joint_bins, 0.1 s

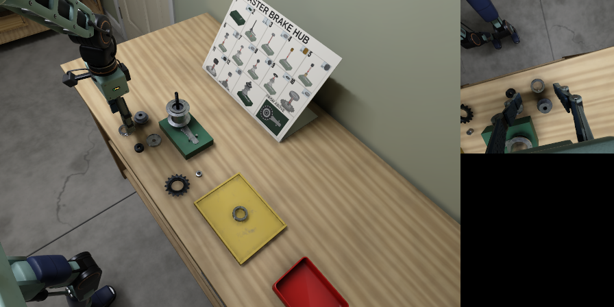R joints -25 40 11 100 -11 41 43, 456 280 918, 0 1 -100, 2 100 1, 80. Torso joints 412. Base. Camera 317 -296 1573, 40 37 -84, 77 -64 8

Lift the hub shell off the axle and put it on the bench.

131 121 129 125 130 138 124 155 128 128 128 128
